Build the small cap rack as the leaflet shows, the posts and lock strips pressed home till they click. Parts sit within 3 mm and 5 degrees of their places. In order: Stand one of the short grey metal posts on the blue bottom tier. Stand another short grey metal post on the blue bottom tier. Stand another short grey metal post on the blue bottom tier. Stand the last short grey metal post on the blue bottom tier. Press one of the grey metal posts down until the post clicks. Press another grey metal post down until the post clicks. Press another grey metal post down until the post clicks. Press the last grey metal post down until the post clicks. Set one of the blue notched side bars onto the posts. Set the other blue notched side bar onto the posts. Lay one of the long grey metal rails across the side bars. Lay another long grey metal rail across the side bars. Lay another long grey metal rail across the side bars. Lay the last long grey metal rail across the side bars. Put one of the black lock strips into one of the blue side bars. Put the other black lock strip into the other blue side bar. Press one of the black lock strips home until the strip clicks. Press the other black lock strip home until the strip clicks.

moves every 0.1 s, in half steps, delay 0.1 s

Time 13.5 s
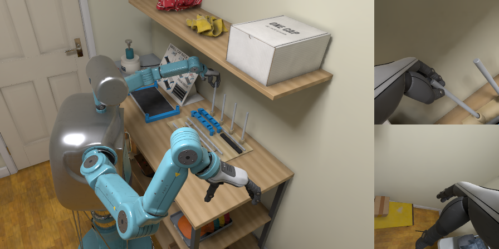C538 R534652368509600500600491498096t515488623i521606624m504606625e474669362 L550720627520597513417524449000t515460623i526443626m506451623e450699606

Li496513495
hold
hold
L487484506499492498500i495515494
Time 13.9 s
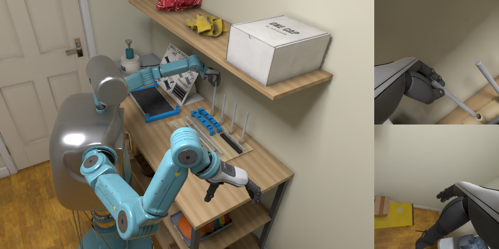C538 R535652368509600500600491498096t515488623i521606624m504606625e474669362 L550720627520597513417524449000t515460623i526442627m506451623e450699606

L468468512497482499500
L440460524498476501500
L421464534499474503500i497515494m500498501e445478526
L411472542498474501500
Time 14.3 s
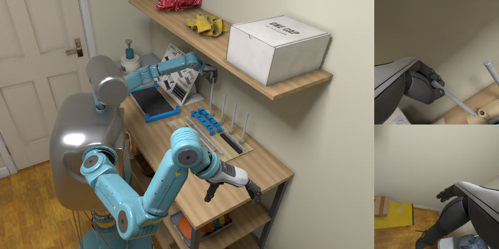C538 R535652368509600500600491498096t515488623i521606624m504606625e474669362 L541713631519597514425523439000t515460623i524442627m506451622e443696610

L407478545498476501500
L409484549498478501500i495517493
L410486553498478501500
L410490554498480501500
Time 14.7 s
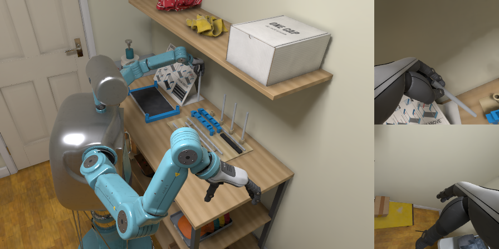C538 R535652368509600500600491498096t515488623i521606624m504606625e474669362 L522709641516597516436523426000t514459623i525443626m505450623e427692615

L411492556498482501500i496515494
L414494560498482501500
L415496563500482500500
L418498565500482500500t504487495i494518492m501499501
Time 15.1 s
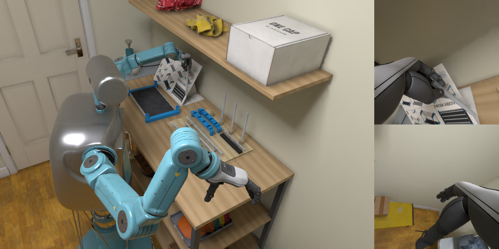C538 R534652368509600500600491498096t515488623i521606624m504606625e474669362 L503707653514598517447522418000t514459623i526443626m505450623e412687616

L419500567500482500500
L422500570498484501500i495517493
L422502572498484501500
L425504573500484500500m501497502
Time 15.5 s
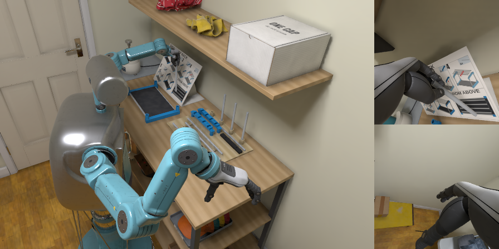C538 R534652368509600500600491498096t515488623i521606624m504606625e474669362 L486707668512598518458521412000t515459623i526443626m506451623e401683615

L426504575500486500500e473492494
L428502576500486500500e482496495
L431504579500486500500e494500500
L434504582500486500500
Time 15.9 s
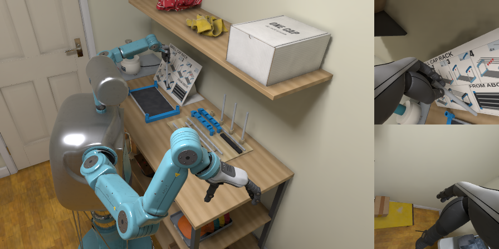C538 R534652368509600500600491498096t515488623i521606624m504606625e475669362 L473708682510598519466521408000t515459623i527443626m506450624e397681614

L436506582502484499500
L441508582502484499500
L446512581502484499500
L460520564500484500500
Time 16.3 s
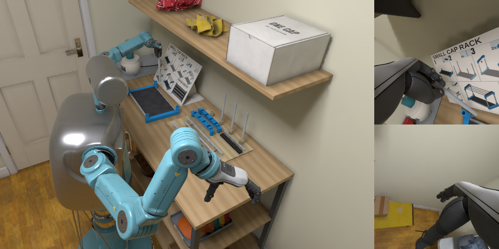C538 R534652368509600500600491498096t515488623i521606624m504606625e474669362 L458710701508598520478521405000t515459623i527443626m506450624e402683615

L476524542501484502500t505487495i494517493
L490516520
L498506507502496499500
hold
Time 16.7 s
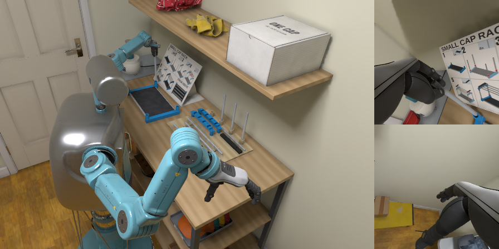C538 R535652368509600500600491498096t515488623i521606624m504606625e474669362 L453714709506598520486521403000t515459623i527443626m506450624e406685616

hold
hold
L499504498501500502500
L499510498
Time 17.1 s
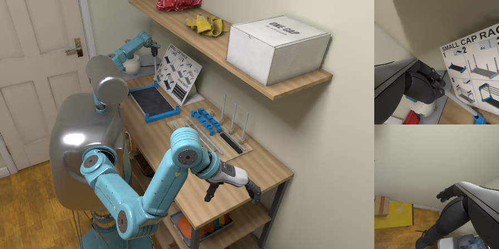C538 R535652368509600500600491498096t515488623i521606624m504606625e474669362 L453714709506598521486522403000t515459623i527443626m506450624e406685616

L499514498501500502500
L500516500
L500512500
L500510500
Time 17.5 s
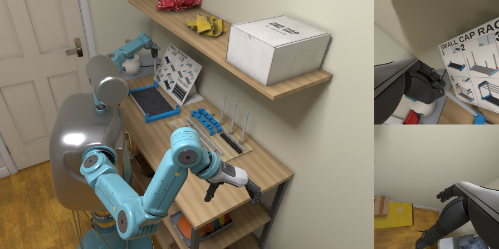C538 R535652368509600500600491498096t515488623i521606624m504606625e474669362 L453717709505598521486522403000t515459623i527443626m506450624e405685616

hold
hold
hold
L502504499
L502510499
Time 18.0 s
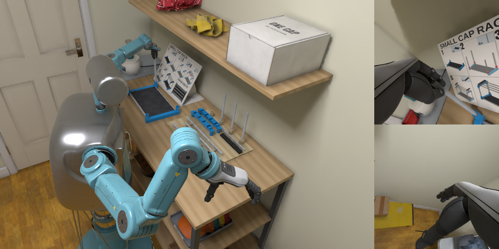C538 R535652368509600500600491498096t515488623i521606624m504606625e474669362 L453718709505598521486522403000t515459623i527443626m506450624e405685616

L500518500
L498522501
L500520500t506487495m500499501
L500514500t504490497i495513495
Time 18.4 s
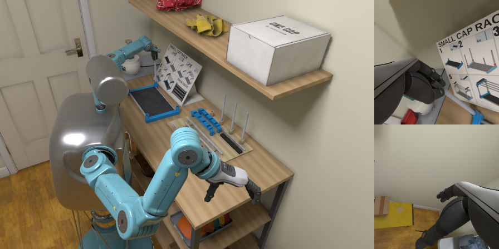C538 R535652368509600500600491498096t515488623i521606624m504606625e474669362 L453721709505598521486522403000t515459623i527443626m506450624e404685616

L500506500t501497499i498504499
Lt500501500i500499500m500499500
Lt500501500i500499500m500498500
Lt500502500i500499499m500497500
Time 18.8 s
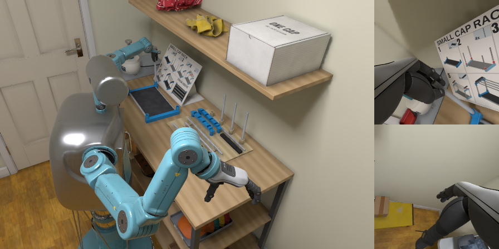C538 R534652368509600500600491498096t515488623i521606624m504606625e474669362 L453723709505598521486522403000t516461623i527441627m506450624e404685616

Lt500502500i500499499m500496500
Lt500506500i500495499m501490501
Lt500513501i499490499m501481502
Li496490498m501480502
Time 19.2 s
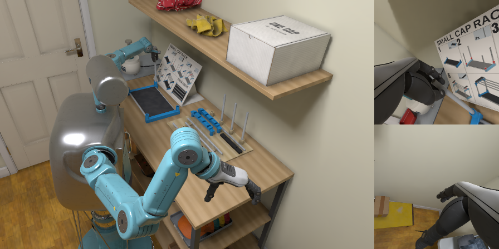C538 R535652368509600500600491498096t515488623i521606624m504606625e474669362 L453723709505598521486522403006t516463623i528437626m506446623e404685616

Lm500483501
Li497500500m500497500
Li499503501m500503500
Lm500505500
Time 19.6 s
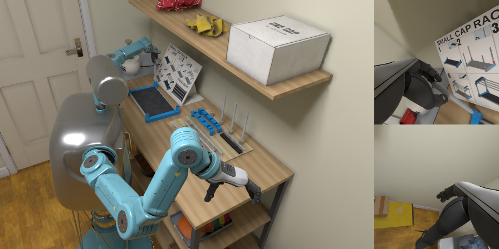C538 R535652368509600500600491498096t515488623i521606624m504606625e474669362 L453723709505598521486522403032t515474624i524428625m507426625e404685616

Lm500503500
hold
hold
hold
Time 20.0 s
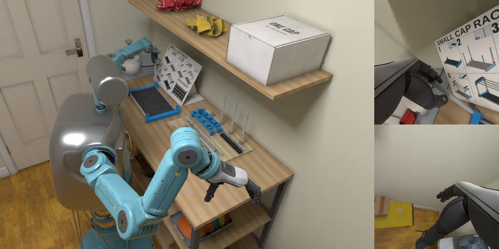C538 R535652368509600500600491498096t515488623i521606624m504606625e474669362 L453723709505598521486522403028t515475624i523432625m507431625e404685616

hold
hold
hold
hold
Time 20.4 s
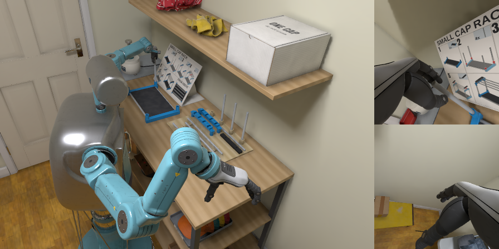C538 R535652368509600500600491498096t515488623i521606624m504606625e474669362 L453723709505598521486522403028t515475624i523432625m507431625e404685616

hold
hold
hold
hold
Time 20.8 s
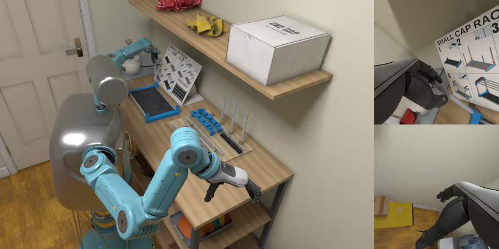C538 R535652368509600500600491498096t515488623i521606624m504606625e474669362 L453723709505598521486522403028t515475624i523432625m507431625e404685616

hold
hold
hold
hold
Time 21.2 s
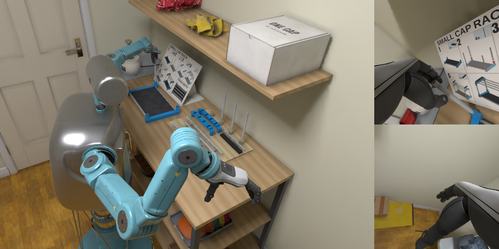C538 R535652368509600500600491498096t515488623i521606624m504606625e474669362 L453723709505598521486522403028t515475624i523432625m507431625e404685616

hold
hold
hold
L500478500i500501500
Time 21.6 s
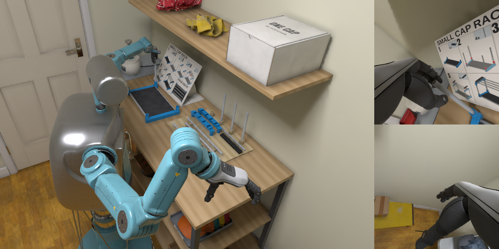C538 R535652368509600500600491498096t515488623i521606624m504606625e474669362 L453723709505598521486522403028t515475624i523432625m507431625e404685616

L500456500t500495499i500503499m500502499
L500444500t500499500i500501500m500501500
L501444497t500495500i500503500m500502500
L506448494499506503500t501490498i500505499m500505499
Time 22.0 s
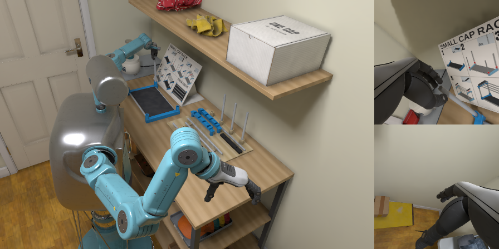C538 R534652368509600500600491498096t515488623i521606624m504606625e474669362 L453714709505598521486522403025t515473624i524433625m507432625e406685616

L517454486499510503500t500501500i500499500m500500501
L536468467498516501500
L556480446498520501500
L569490433498522501500
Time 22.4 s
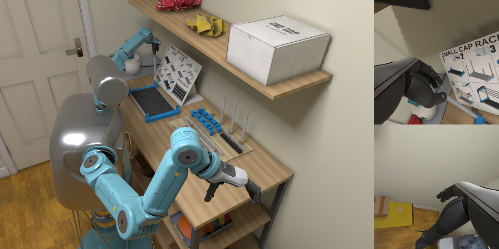C538 R535652368509600500600491498096t515488623i521606624m504606625e474669362 L457706705506598520479521404021t516470624i524434625m507434625e407685616

L576496429498520501500
L577502426498520501500
L577504426498518501500
L577504426498518501500
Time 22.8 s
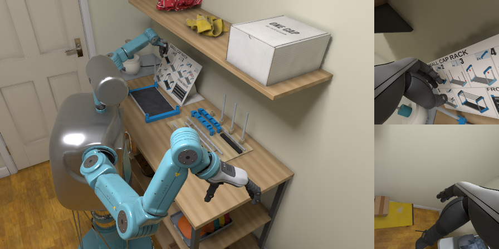C538 R535652368509600500600491498096t515488623i521606624m504606625e474669362 L474705689508598518464519409025t515473624i524433625m507433626e405684616

L577506426496518501500
L579506428496516501500
L578506428498516501500
L578506428498516501500
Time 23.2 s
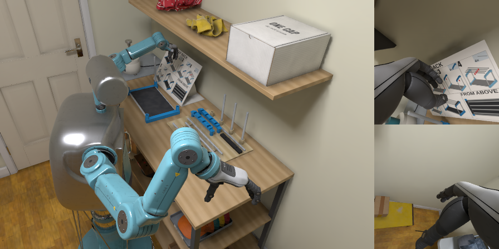C538 R534652368509600500600491498096t515488623i521606624m504606625e474669362 L490706673509598515453518414025t515473624i524433625m507433626e412687616

L578506428498514501500
L579506428498514501500
L579506428500514500500e553512495
L578504428500514500500e554508493
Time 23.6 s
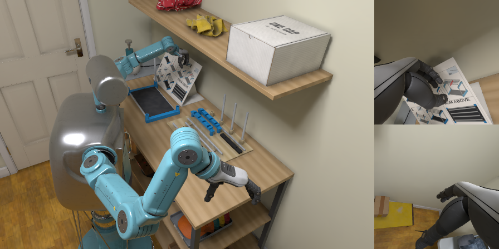C538 R535652368509600500600491498096t515488623i521606624m504606625e474669362 L507707657510599513444517419025t515473624i524433625m507433626e423691616

L578504428498514501500
L579506428498514501500
L579506428500514500500
L578506428500514500500
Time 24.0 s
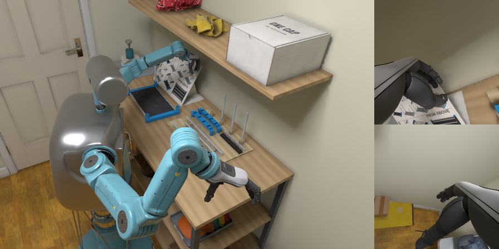C538 R535652368509600500600491498096t515488623i521606624m504606625e474669362 L523708642511599512436516425025t515473624i524433625m507433626e437693613

L578504428498514501500
L579506428499514503500
L579506428501514502500
L579508428500514500500
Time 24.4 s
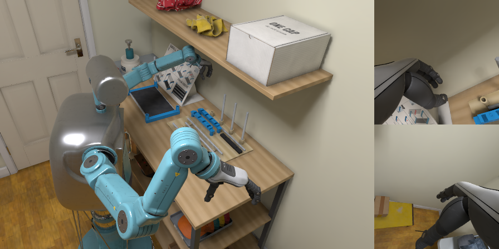C538 R534652368509600500600491498096t515488623i521606624m504606625e474669362 L538709629511599510429515431025t515473624i524433625m507433626e448694608

L578508430500514500500
L576514431500516500500e560494457
L571518435500518500500
L555524450500518500500
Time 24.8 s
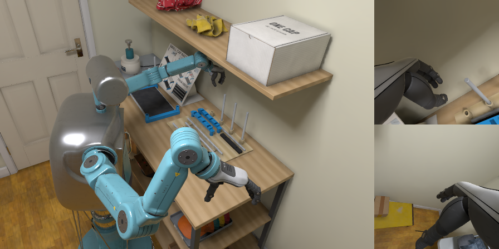C538 R535652368509600500600491498096t515488623i521606624m504606625e475669362 L556712612511599509421514440025t515473624i524433625m507433626e465694597

L536526469500516500500
L517520486500510500500
hold
hold
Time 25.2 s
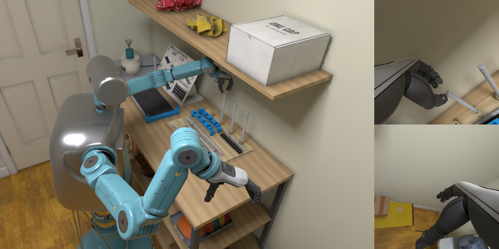C538 R535652368509600500600491498096t515488623i521606624m504606625e475669362 L563716606511599508416514448025t515473624i524433625m507433626e467695594

hold
hold
L500508500
L500520500
L500534500
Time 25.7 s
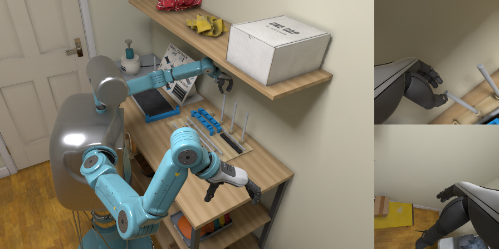C538 R534652368509600500600491498096t515488623i521606624m504606625e475669362 L563717606512599508416514448025t515473624i524433625m507433626e467695594

L498544501
L498546501
L500544500
L500532500
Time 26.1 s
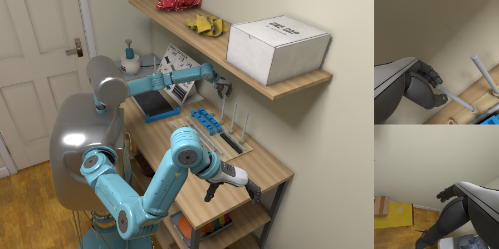C538 R534652368509600500600491498096t515488623i521606624m504606625e475669362 L563727606512599508416514448025t515473624i524433625m507433626e466701595

L500518500
L500508500
hold
hold
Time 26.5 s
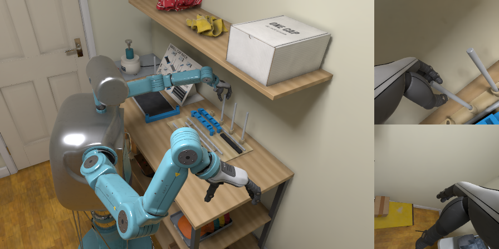C538 R535652368509600500600491498096t515488623i521606624m504606625e475669362 L563730606512599508416514448025t515473624i524433625m507433626e465702595

Lt500499500i500502500m500503499
Lt500497500i500504500m500506499
Li500504500m500505500
Lt500497500i500505500m500504500
Lt500497500i500505500m500504500
Li500505500m500505500
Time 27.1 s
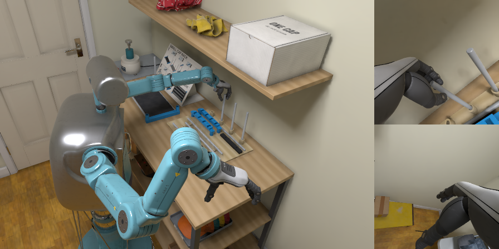C538 R535652368509600500600491498096t515488623i521606624m504606625e475669362 L563729606512599508416514448016t516470624i524438625m507439625e465702595

Lt500497500i500505500m500505500
Lt499497500i500505500m500505500
Lt499497500i500505500m500505500
Lt500501500i500506500m500505500
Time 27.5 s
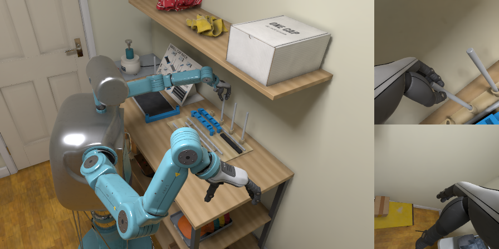C538 R535652368509600500600491498096t515488623i521606624m504606625e475669362 L563729606512599508416514448008t515467624i524444626m507445625e465702595

Lt500497499i500502499m500501499
Lt501489497i499504498m499503498
Lt502481494i498505497m499505496
Lt502482494i498507497m499507496
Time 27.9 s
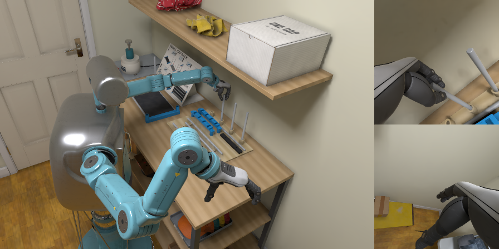C538 R535652368509600500600491498096t515488623i521606624m504606625e475669362 L563729606512599508416514448005t515466624i524446625m506446625e465702595

L500498500t502483494i498509496m499508496
L500490500
L500480500
L500466500m500506497
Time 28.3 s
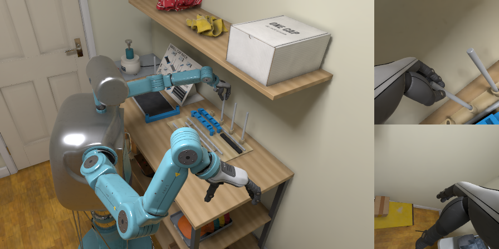C538 R535652368509600500600491498096t515488623i521606624m504606625e475669362 L563729606512599508416514448002t515464623i524445625m505448624e465701595

L500458500
L500462500
L500474500
L500486500
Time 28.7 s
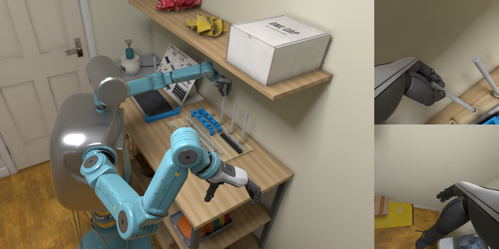C538 R534652368509600500600491498096t515488623i521606624m504606625e475669362 L563721606512599508416514448002t515464623i524445625m505448624e466698594

L500494500
hold
hold
hold
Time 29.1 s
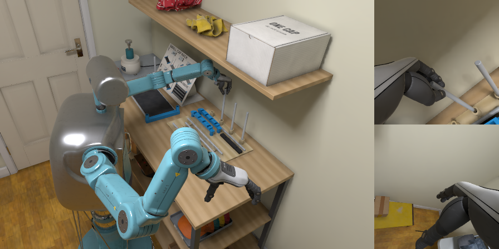C538 R535652368509600500600491498096t515488623i521606624m504606625e475669362 L563719606512599508416514448002t515464623i524445625m506448624e467697594

L484484507t501485495i497511496m500505498
L465466516
L440460528e451486543
L419468537498500501500
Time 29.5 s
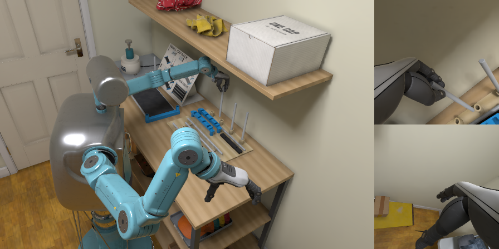C538 R535652368509600500600491498096t515488623i521606624m504606625e474669362 L556714609512599508416514448002t515464624i524445625m506448624e461696599

L407476545
L405484546
L405486546
L405488546
